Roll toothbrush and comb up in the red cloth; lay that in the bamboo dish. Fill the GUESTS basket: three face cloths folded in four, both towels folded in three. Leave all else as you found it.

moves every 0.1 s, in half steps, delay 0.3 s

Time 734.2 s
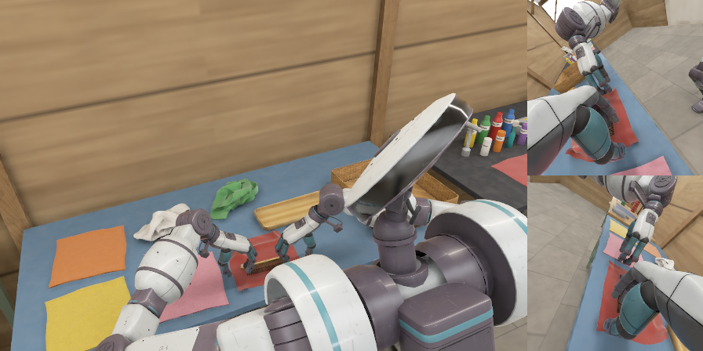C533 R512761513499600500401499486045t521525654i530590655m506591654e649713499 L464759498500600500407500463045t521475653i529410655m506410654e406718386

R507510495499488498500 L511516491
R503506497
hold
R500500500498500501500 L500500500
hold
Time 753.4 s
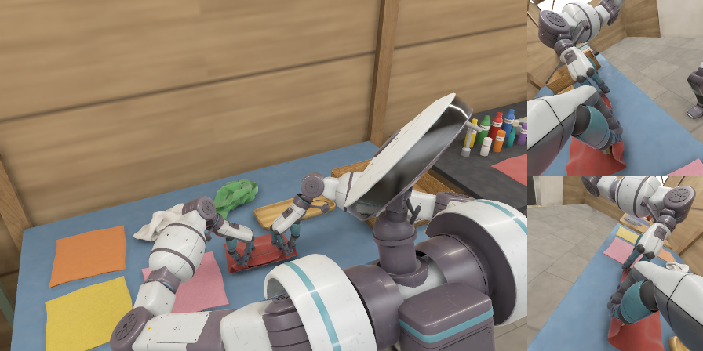C533 R504761526504599490405500470000t521551653i531561654m504560654e632710507 L466763514504599490405501469000t519450653i530441654m505439655e414719406

hold
hold
hold
hold
hold
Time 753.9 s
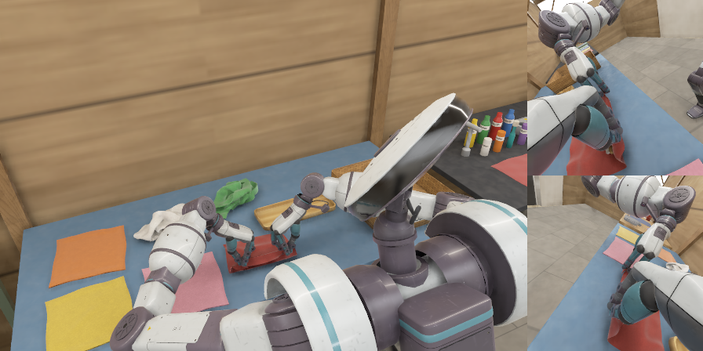C533 R504761526504599490405500470000t521551653i531561654m504560654e632710507 L466763514504599490405501469000t519450653i530441654m505439655e414719406

hold
hold
hold
R503502492504498500500 L501502493503500501500
R506506484507498501500 L504504485506500504500
R508508479508498503500 L508508479509498505500e486500469
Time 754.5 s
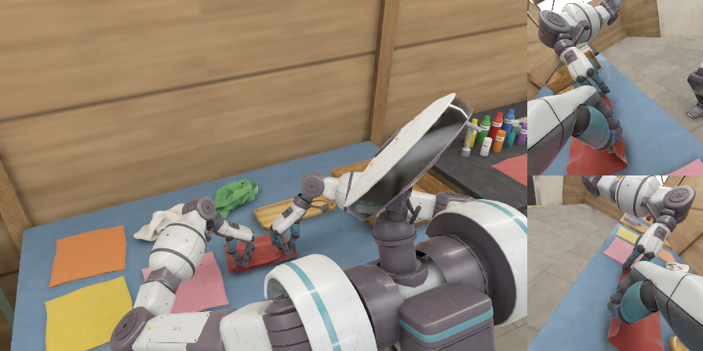C533 R504761526504599490405500470000t521551653i531561654m504560654e632710507 L466763514504599490405501469000t519450653i530441654m505439655e414719406

R511510475509498505500 L511508475510498502500
R513512475509498505500 L512512473508500503500
R512512473508498503500 L512514473508500503500
R511514475 L510514474
R511516475503500501500 L510514474
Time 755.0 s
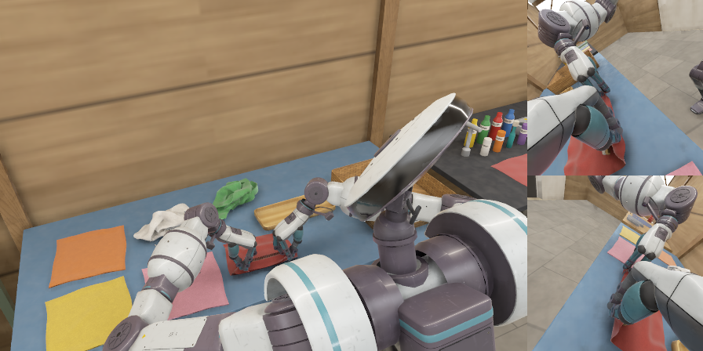C533 R506763521501600497405500468000t521551653i531561654m504560654e636711505 L468765509501600497405500468000t519450653i530441654m505439655e412720400

R509518476 L511514475
R510518478 L511516475
R511518480 L508516479
R509516481 L507514482
R507514486 L507512486
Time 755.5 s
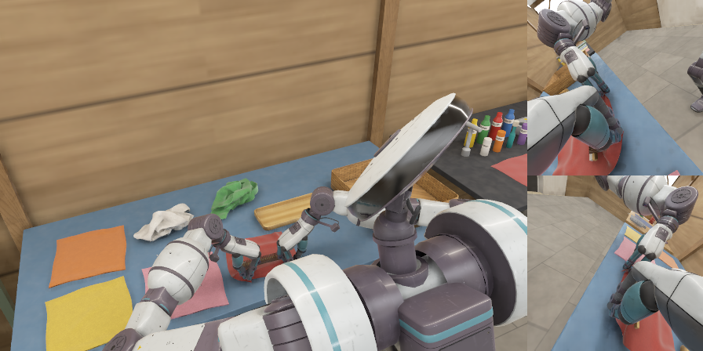C533 R509767514500600500405500467000t521551653i531561654m504560654e642713502 L471769502500600500405500468000t519450653i530441654m505439655e410722392

R505510491 L504510489
hold
R499502498
hold
hold
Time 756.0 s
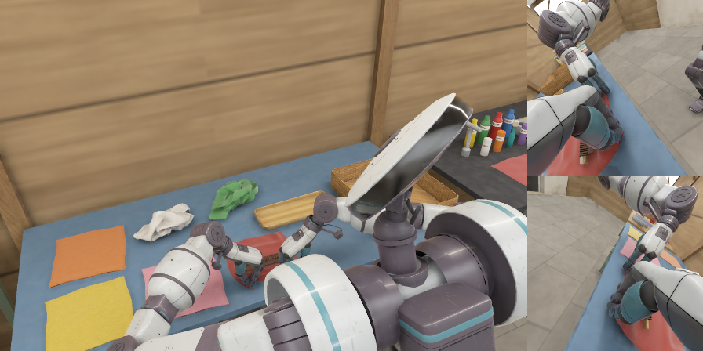C533 R511771511500600500405500467000t521551653i531561654m504560654e645715500 L472772498500600500405500468000t519450653i530441654m505439655e410723388

hold
R505498502t505531486i497480491m503492496 L497500497t506470486i498518491m502510494
R509498505t502510495i499498498m502505499 L492500497t504489494i499501498m501495498
R509498505t501484500i500521501m500525502 L489500496503498501500t502516500i501476502m500473502
R511500504t500470500i500529500m501537502e508490503 L491500495t501529501i501464502m500470500
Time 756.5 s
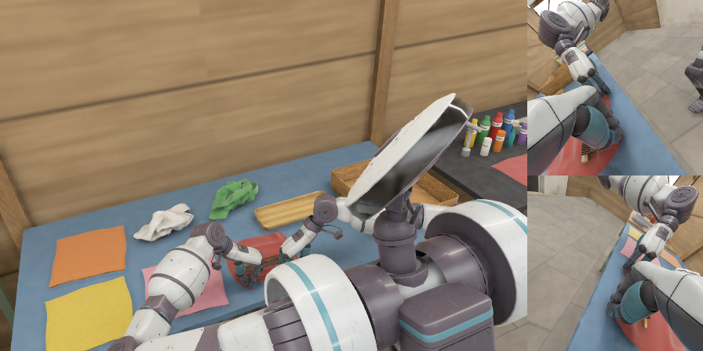C533 R511771511500600500405500467000t521551653i531561654m504560654e644715500 L472772498500600500405500468000t519450653i530441654m505439655e410723388

R511500504t501469501i500530500m501529500 L491498495500500500500t502529502i501469501
R511498504i499519499 L492498497t500519501i499483499m500487499
R511498504499500498500m500502499 L490500498
R509500505t500498500i499504500 L491500495
R509500505 L489498496
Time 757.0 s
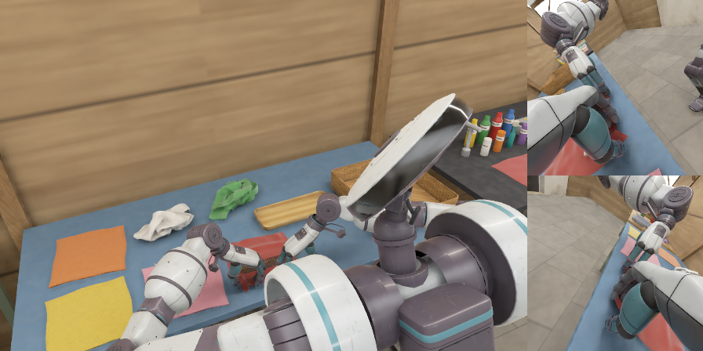C533 R513771512500600500405500467048t522524653i531590655m506596655e647713500 L470772497500600500405500468047t521475653i531407655m506409655e409723386

R508498503i500501500 L491498495
R505498502 L495500498
hold
hold
hold
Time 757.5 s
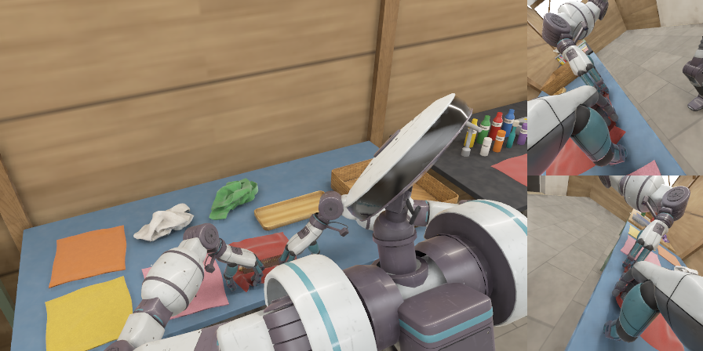C533 R516770513501600500405500467056t521520653i530596654m505596655e649713500 L467771496500600500405500468055t521480653i530405655m506404655e408722384

R501486502 L497486499
R503470503 L496470500
R503458507 L493456503
R499454513 L493454510e490478513
R491458528 L487458525500498500500
R482470543 L483470540
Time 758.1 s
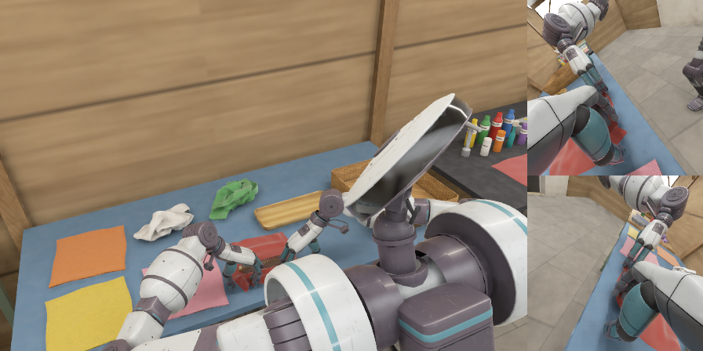C533 R516767513500600500405500467056t521520653i530596654m505596655e649711500 L467768496500600500405500468055t521480653i530405655m506404655e407720384

R476482550498500501500 L481484550
R474486555 L478488555
R476492554 L480490555500498500500
R474492555 L479492553
R474494555e462490517 L478494555
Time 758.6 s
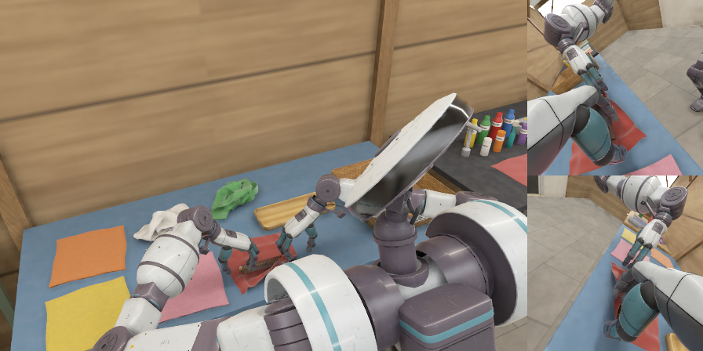C533 R513757522500600500405500467056t521520653i530596654m505596655e645708504 L463759504500600500406500467055t521480653i530405655m506404655e407717392

R473498553e462490517 L478498555
R473500553 L479500557501498502500
R472504551 L481502556
R473502553503500501500 L479502557501498502500
R476504550 L481506556
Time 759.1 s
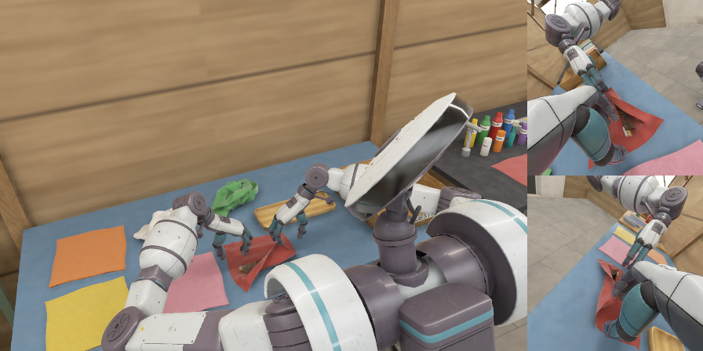C533 R506756537500600499405500467056t521520653i530596654m505596655e634706508 L457757519500600500406500466055t521480653i530405655m506404655e411716405

R478508545502498499500 L483508551500498500500
R480510539 L483508547
R482508530 L487506536503498501500
R487504521 L493504525e506490519
L496502511
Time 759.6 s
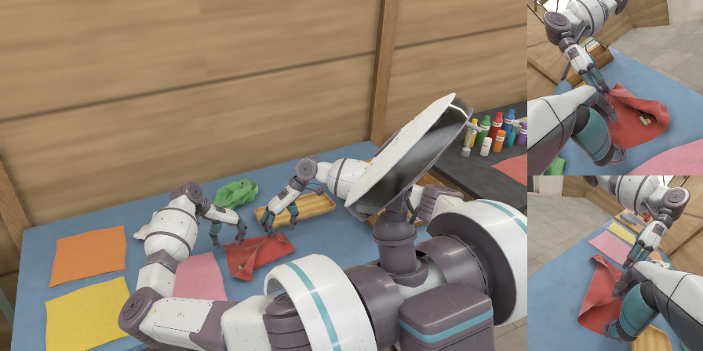C533 R499757551500600499406500467056t521520653i530596654m505596655e621706511 L452758534501600499406500465055t521480653i530405655m506404655e417714419

R498500501 L499500503
hold
R500500500
hold
hold
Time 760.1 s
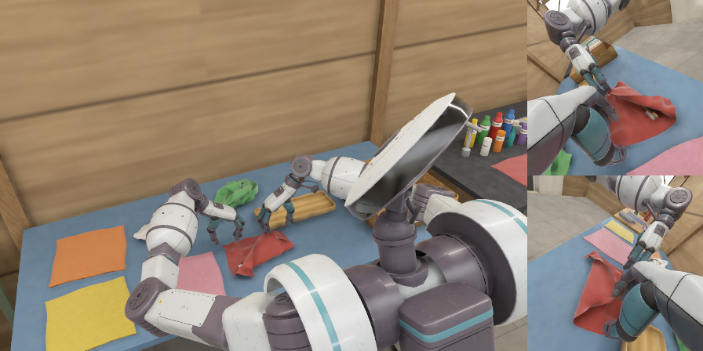C533 R496758556500600500406500466056t521520653i530596654m505596655e616706512 L450759540500600500407500464055t521480653i530405655m506404655e420712423

hold
hold
hold
hold
hold
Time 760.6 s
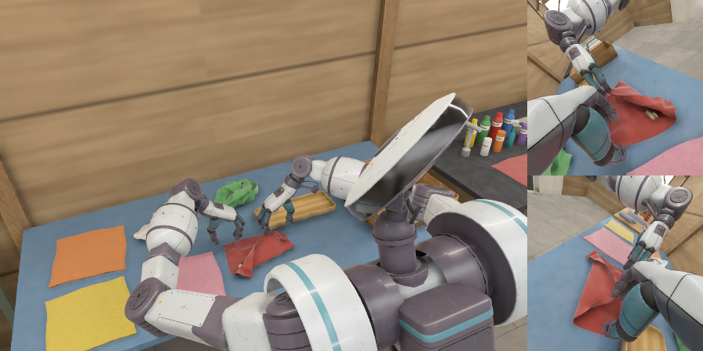C533 R496758556500600500406500466056t521520653i530596654m505596655e616706512 L450759540500600500407500464055t521480653i530405655m506404655e419712423

hold
hold
hold
hold
hold
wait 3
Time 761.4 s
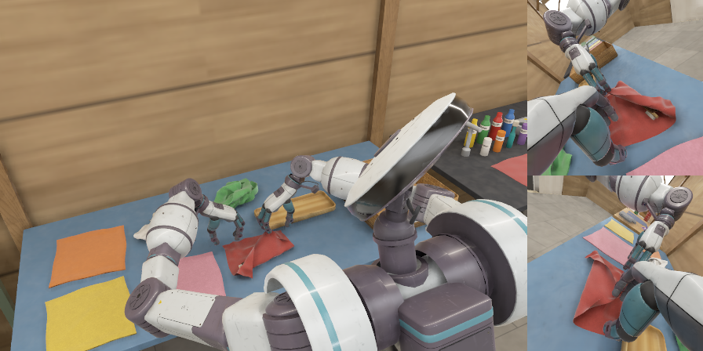C533 R496758556500600500406500466056t521520653i530596654m505596655e616706512 L450759540500600500407500464055t521480653i530405655m506404655e419712423

hold
hold
hold
hold
hold
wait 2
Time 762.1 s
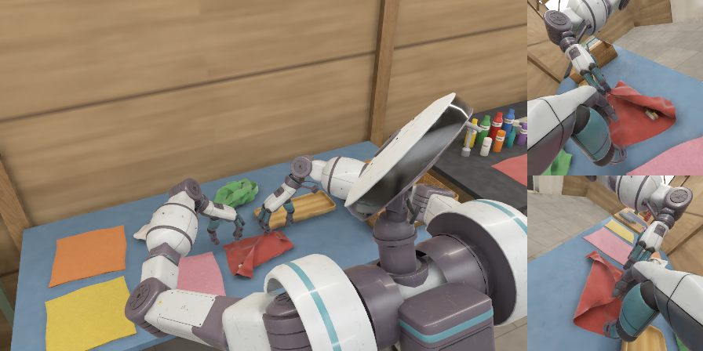C533 R496758556500600500406500466056t521520653i530596654m505596655e616706512 L450759540500600500407500464055t521480653i530405655m506404655e419712423

hold
hold
hold
hold
hold
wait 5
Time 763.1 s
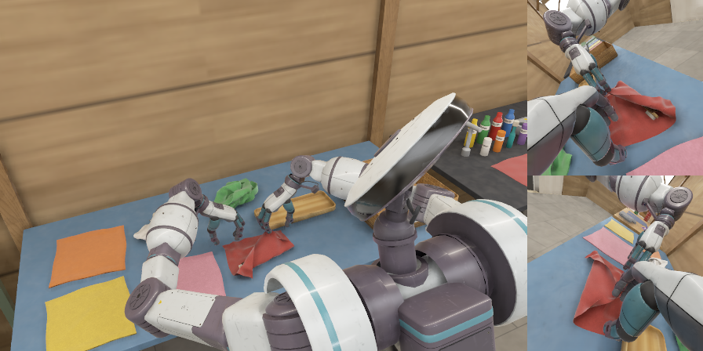C533 R496758556500600500406500466056t521520653i530596654m505596655e616706512 L450759540500600500407500464055t521480653i530405655m506404655e419712423

hold
hold
hold
hold
hold
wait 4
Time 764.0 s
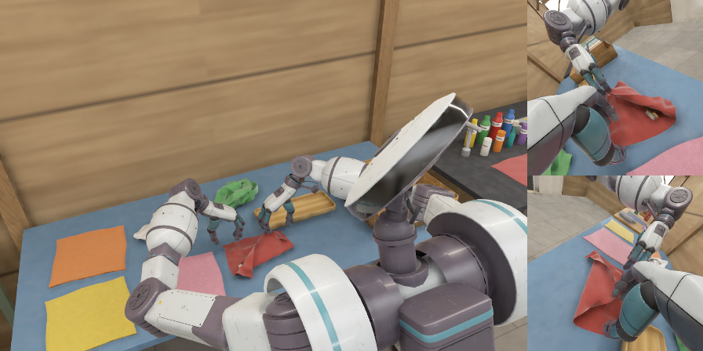C533 R496758556500600500406500466056t521520653i530596654m505596655e616706512 L450759540500600500407500464055t521480653i530405655m506404655e419712423

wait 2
R505498491
R513494481
R520490471e536494497
R523490468
R523492464
R527494462500502500500
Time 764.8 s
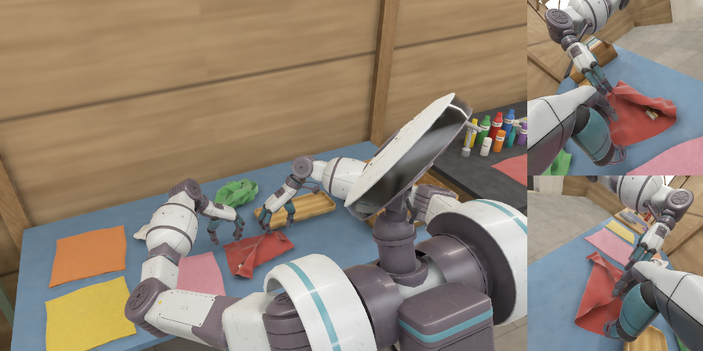C533 R498758553500600500406500466056t521520653i530596654m505596655e618706512 L450760540500600500407500464055t521480653i530405655m506404655e419712423

R527496462
R526498460498500501500
R528502459
R526504460
R527512462e538500488
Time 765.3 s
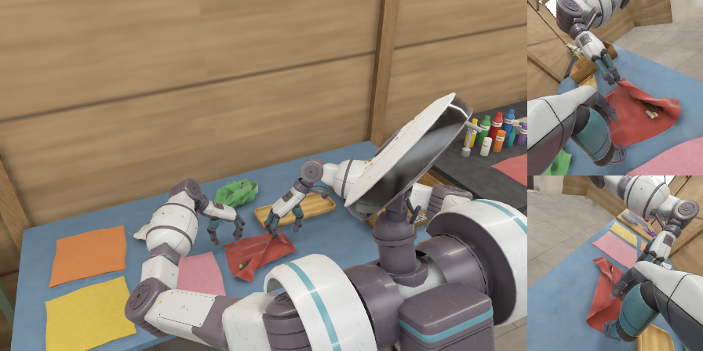C533 R504756544500600501405500467056t521520653i530596654m505596655e630706510 L450759540500600500407500464055t521480653i530405655m506404655e419712423

R525514463
R525514463
R524518461
R525520463
R523520464
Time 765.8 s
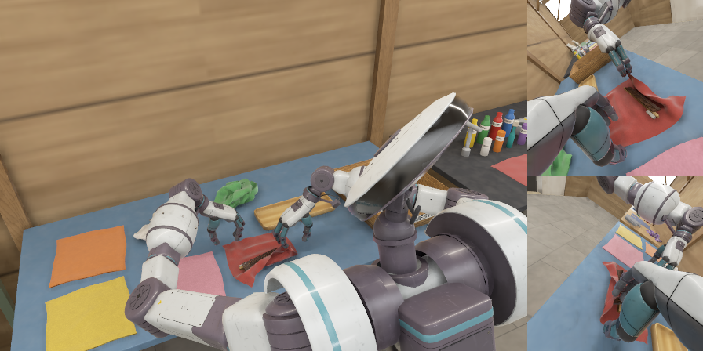C533 R512758533500600501405500467056t521520653i530596654m505596655e640707506 L450759540500600500407500464055t521480653i530405655m506404655e420712423

R522526466
R520528467
R518530472
R515528478
R510522483
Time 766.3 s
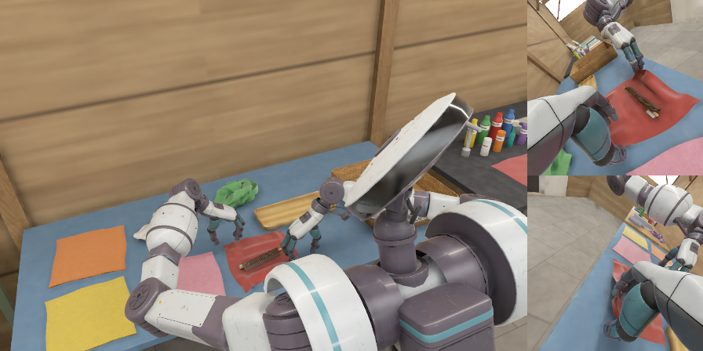C533 R518763523500600501406500467056t521520653i530596654m505596655e649709501 L450759540500600500407500464055t521480653i530405655m506404655e420712423

R507516486
R504508494
hold
hold
Ri500491501m500503500
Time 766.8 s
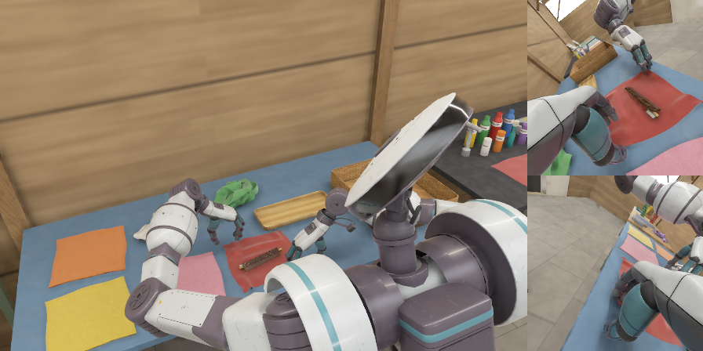C533 R522770517500600500406500467056t521520653i530596654m505596655e653712498 L450759540500600500407500464055t521480653i530405655m506404655e420712423

Ri500492502
Ri500492501
Ri500492501
Ri500490500
Ri500490499
Ri500490498
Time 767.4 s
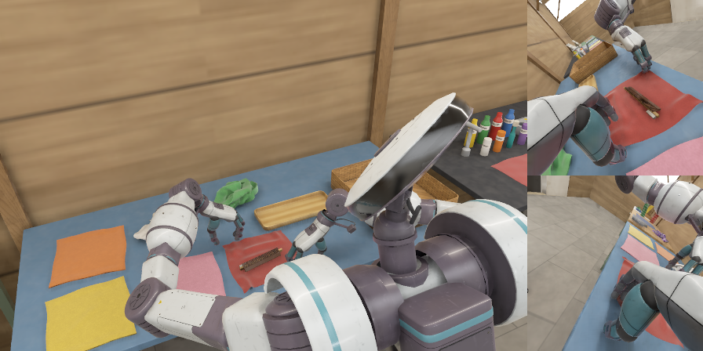C533 R522770517500600500406500467053t521520653i530588656m505599655e653712498 L450759540500600500407500464055t521480653i530405655m506404655e420712423

hold
hold
R502494499
R502486499e504488505
R502480499
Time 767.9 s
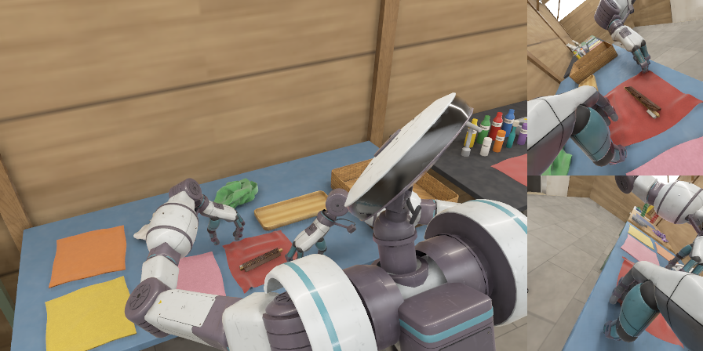C533 R522770517500600500406500467046t521520653i530574654m505599655e653712498 L450759540500600500407500464055t521480653i530405655m506404655e420712423

R502476499
R502474499
R503472501
R503476501
R502478499
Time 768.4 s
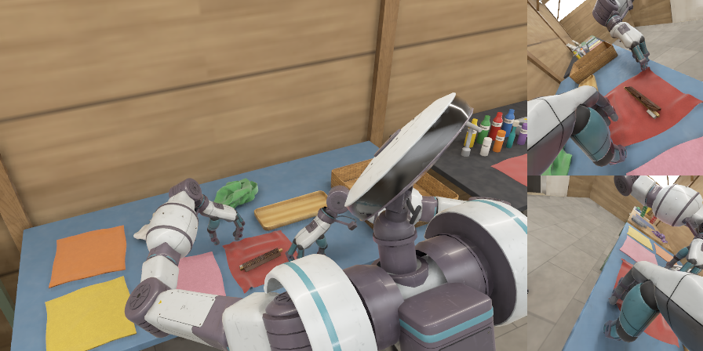C533 R523766517500600500406500467046t521520653i530573654m505599655e654709499 L450759540500600500407500464055t521480653i530405655m506404655e420712423

R500482500
R501486502
hold
hold
hold
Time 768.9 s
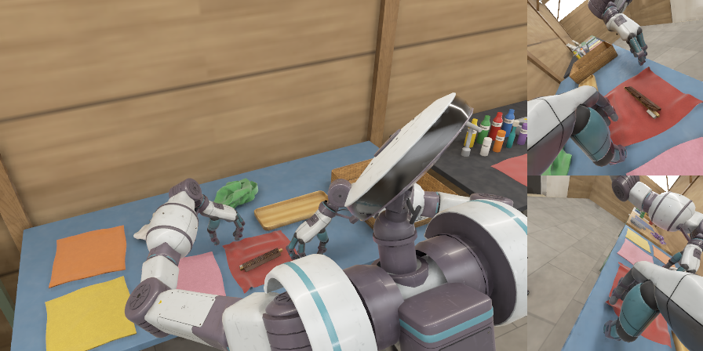C533 R523760517500600500406500467046t521520653i530573654m505599655e655707499 L450759540500600500407500464055t521480653i530405655m506404655e420712423

R497500497500502500500t500504500i500519500m500493500 L505498487t500496500i500503500m500503500
R494500496 L510496469500498500500t500493500m500502500
R491502495t500503500 L517496453t500497500i500501500
R489502494 L520494445500498500500t500498500i500501500m500501500
R486502493 L524496441497496499500t500501500
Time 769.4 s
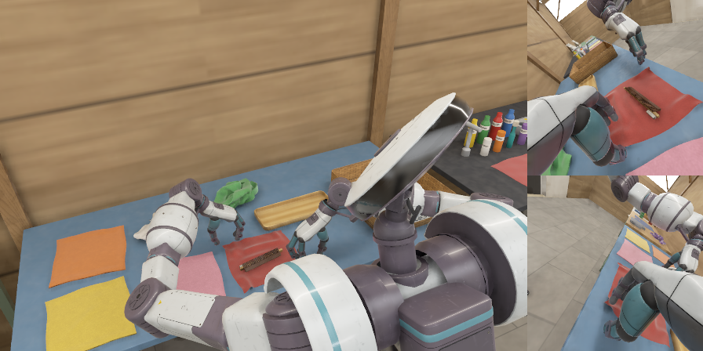C533 R523759517500600500405500468046t521521653i530577654m505598655e655707500 L451759539500600500407500464054t521479653i530405655m506405655e419713422

R486504493 L526496440t500501500m500501500
R487506495 L525500439
R487506495 L525500437e476504445
R489504494 L525502437500500500500e478502444
R489506494 L525506439e483504446
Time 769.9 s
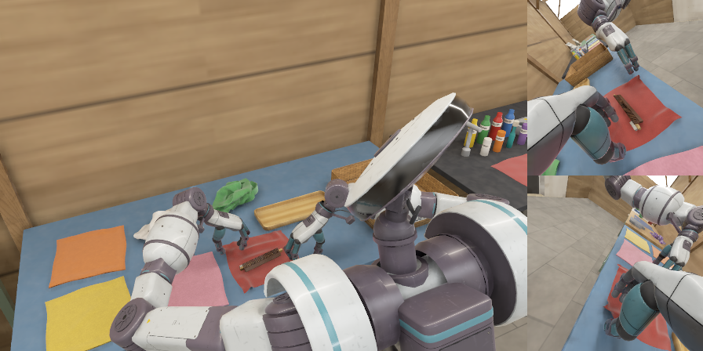C533 R520760515500600500405500468048t522523653i530592654m505592655e653708500 L456758524499600500408499461048t521476653i530408655m506407655e413716409

R489506494 L524512441499500498500
R488510492 L524520441
R489508494 L522520446
R489506496 L518518453
R493506499 L514516463
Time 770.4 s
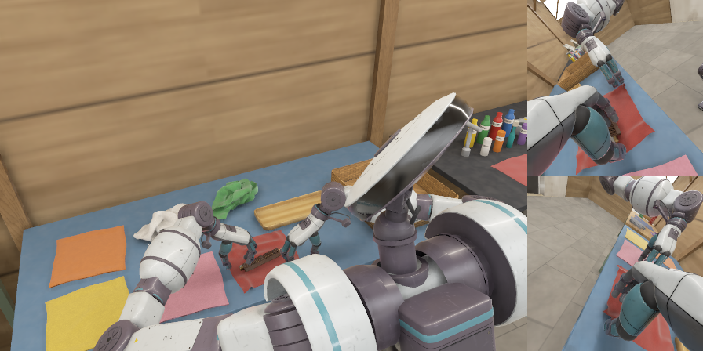C533 R516761513500600500405500468048t522523653i530592654m505592655e650710501 L463760507499600500408499461048t521476653i530408655m506407655e408717394

R496504500 L510512474
R497502499 L508506488
hold
L500502500
hold
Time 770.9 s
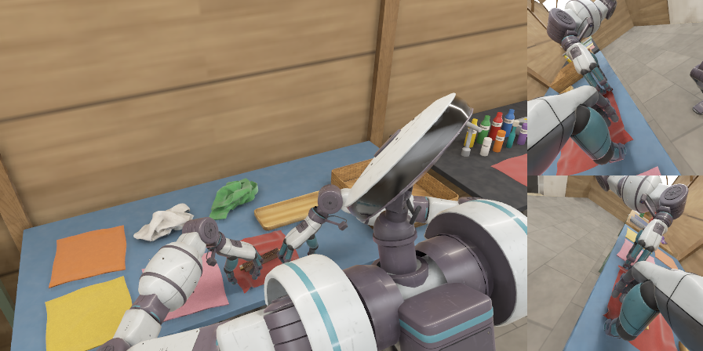C533 R514763512500600500405500468048t522523653i530592654m505592655e648711501 L468764496500600500408500461048t521476653i530408655m506407655e406719383

hold
hold
R500506500 L500504500
R501510502 L501510502
R499516503499498498500 L503516501
R498518501 L503518501
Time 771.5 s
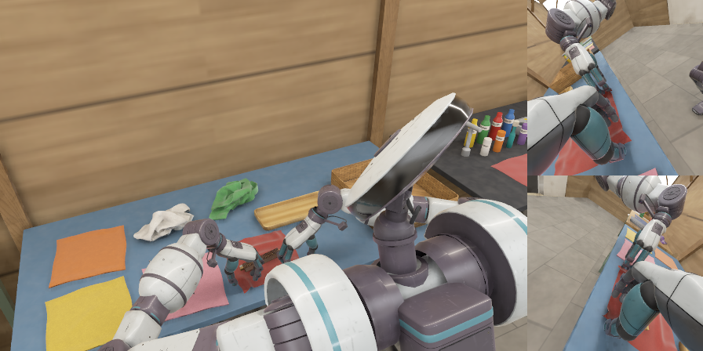C533 R514763512500600500405500468048t522523653i530592654m505592655e648711501 L468764495500600500408500461048t521476653i530408655m506407655e406719383

R498520501499496498500e495500502 L502522499
R501520502502496499500 L502520499
R499518503502498499500 L503518501501500502500
R500518500 L504516500
R500514500500498500500 L503514501
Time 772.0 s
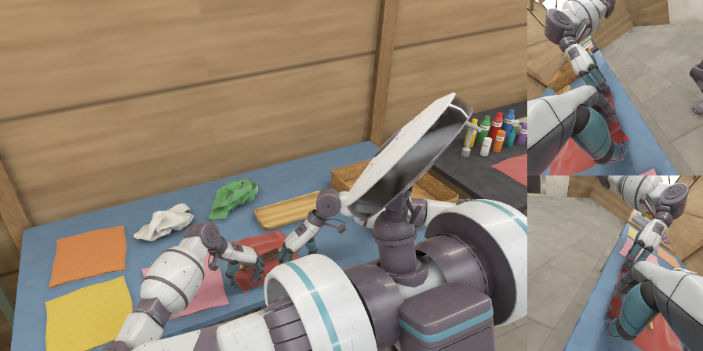C533 R514768513501600500406501466048t522523653i530592654m505592655e646712501 L469769495500600500408500461048t521476653i530408655m506407655e407721383

R500510500 L501510502
hold
hold
R500500500
hold
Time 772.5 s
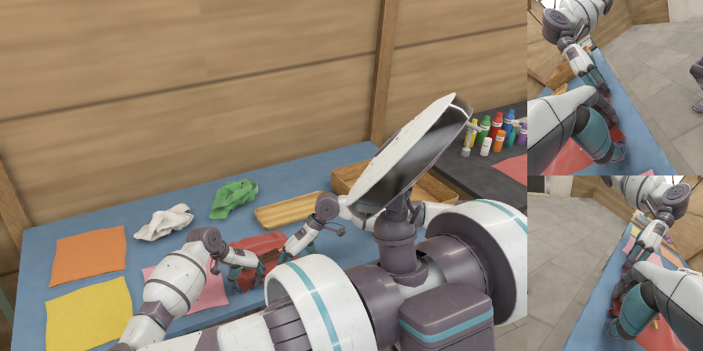C533 R514772513501600500407501464048t522523653i530592654m505592655e646714500 L469773495499600500408499461048t521476653i530408655m506407655e408722383

R500502500
R500504500 L500504500
R500508500 L500508500
R500512500m500501500 L500510500
R503514501 L499510498
L499510498498500501500
R501512502m501502501
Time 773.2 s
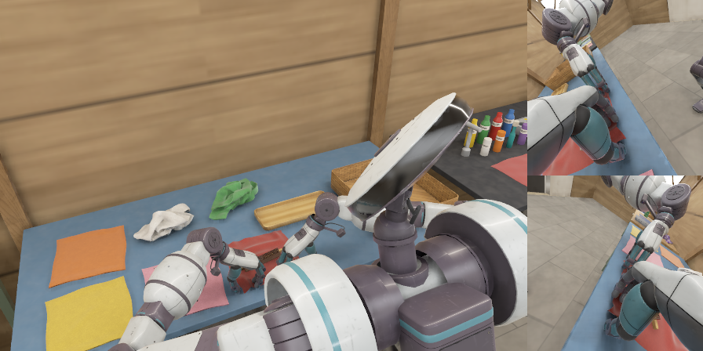C533 R513772513501600500407501464048t522523653i530592654m505591654e645714500 L469773496499600500408499461048t521476653i530408655m506408654e408722383

hold
Ri499500501
Rm500502501
hold
Rm500502501
R501512502
Lt501500499
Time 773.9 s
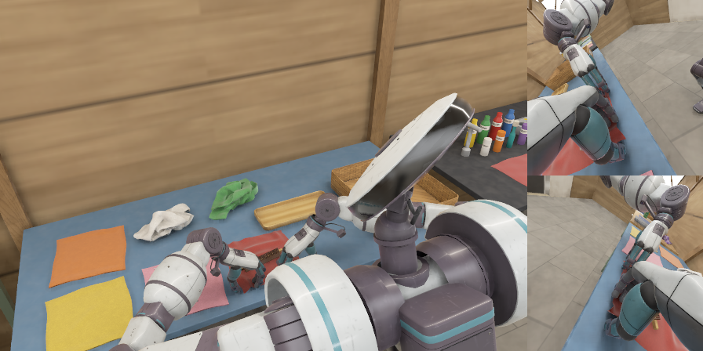C533 R513772513500600500407500464048t522524653i530591655m506592654e646714500 L469774495500600500408500461048t521476653i530408654m506408654e408723383

Rt500503500i500497500m500498500 L500510500t501497500i500502500m500503500
R498512501t500505500i500495500m500496500 L503508501t501495500i500504500m500505500
R496510500m500495500 L503508503i500504500
R496510500t500504500i500495500m500496500 L503508503t500496500i500504500m500505500
R496512500t500504500i501495500m500496500 L505510502t500496500i500504500m500505500
R496512500t500504500i501495500m500496500 L505510502t500496500i500504500m500505500
R496510500t500504500i500495500m500496500 L505508502t500495500i500504500m500505500
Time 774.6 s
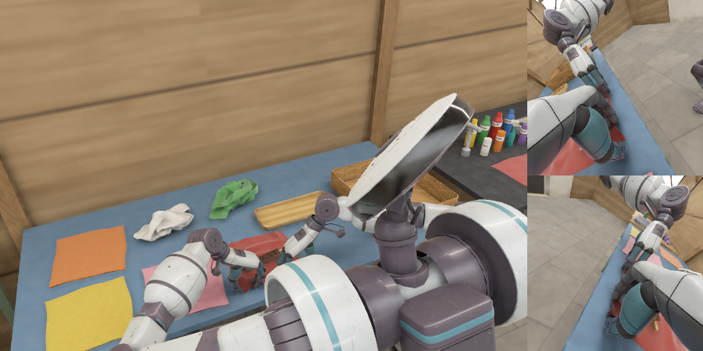C533 R513772512500600500407500464041t522527653i529588655m506588654e645714500 L470774496500600500408500461042t522473653i529411654m506412654e409723383

R495512498t500504500i500495500m500496500 L506508504t500495500i500504500m500505500
R495512498t500505500i500495500m500496500 L506510504t500494500m500505500
R496512500i500495500m500496500 L505510502i500503500m500505500
R496512500t500505500i500495500m500496500 L506510504t500493499i500503500m500505500
R497512499t499506500i500495500m500496500 L508510503t500492499i501503500m500505500
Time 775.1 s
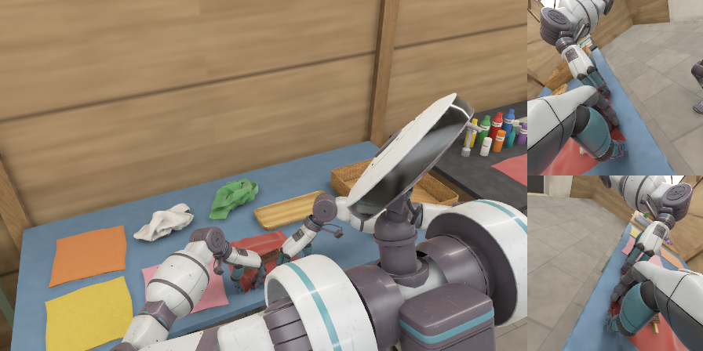C533 R511772512500600500406500465030t522531653i530582655m506582654e644715501 L472774496499600500408499461032t522470654i529417654m506419654e409723384

R497512499i500495500m500496500 L506510504i501503500m500505500
Rt500507499i500495500m500496500 L503508503t500494500i500503501m500505500
Rt500508499i500495500m500496500 Lt500495500m500505500
Ri500495500m500496500 Lt500495500i500503501m500505500
R503510501t500505500i500495500m500496500 L500510500t500494500i500505500m500505500
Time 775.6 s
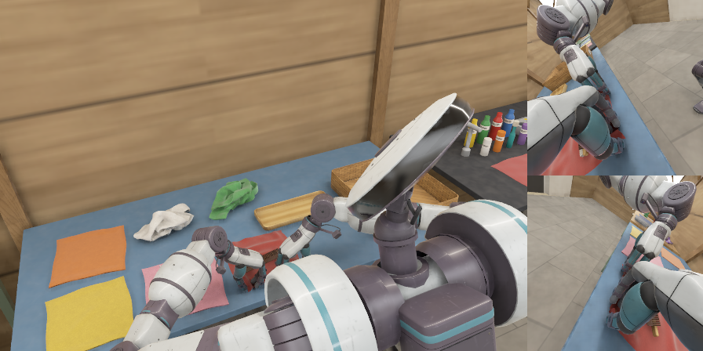C533 R510772511501600500406501465020t521536654i530576655m506576654e642715501 L473774497498600499408498461020t521465653i530422654m506427654e410724385

Rt500504500i500494500m500496500 Lt500494500i500505500m500505500
R503512503t500504500i500493499m500496500 Lt500494500i500506500m500505500
Rt500505500i500493499m500496500 Lt500494500i500505500m500505500
Rt500504500i500493499m500496500 Lt500493500i500506500
Rt500504500i500495499m500496500 Lt500492499i500506500m500504499
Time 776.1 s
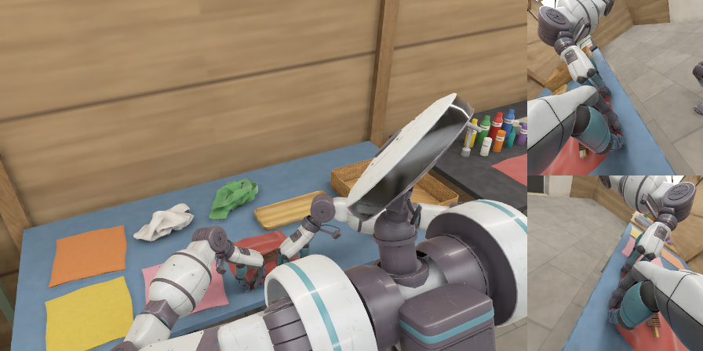C533 R509772511501600500406501465005t522544653i530569655m506570654e642715501 L473773497499600500408499461006t521458654i530428655m506434655e410724385

Rt499505500i500496499m500495500 Lt500490499i500506500
Rm500495500 Lt500489497i500506498m501504498
Rt499506500 Lt502476492i499513495m501509496
Rt500508498i500494498m500498499 L501510502t504464486i499520491m501512494
R501512502t502521492i499485494m500493496 Lt505459482i499522489m501513493
